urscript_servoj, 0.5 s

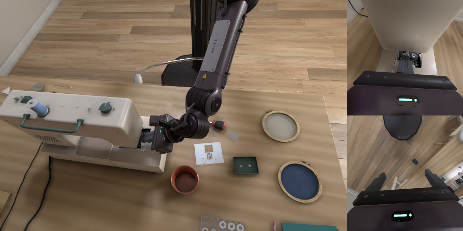R joints 160 6 -128 114 -33 53 -158, 376 5 1128, 0 0 -100, 0 100 0, 110. L joints 70 63 -110 42 0 57 -108, 607 525 870, 60 -56 -58, -68 -73 0, 0. Torso joints 735. Camera 622 834 1470, -21 -46 -86, -81 58 -11
servoj([2.7848, 0.1007, -2.2386, 1.9877, -0.5799, 0.9174, -2.7635]) # right
rq_move(0) # right
servoj([1.2140, 1.1083, -1.9152, 0.7401, 0.0068, 0.9901, -1.8787]) # left
rq_move(255) # left
set_torso([0.735])

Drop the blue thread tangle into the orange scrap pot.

servoj([2.7841, 0.1001, -2.2395, 1.9865, -0.5797, 0.9176, -2.7646]) # right
servoj([1.2939, 1.1973, -1.9711, 0.8105, -0.0263, 1.0152, -1.9049]) # left
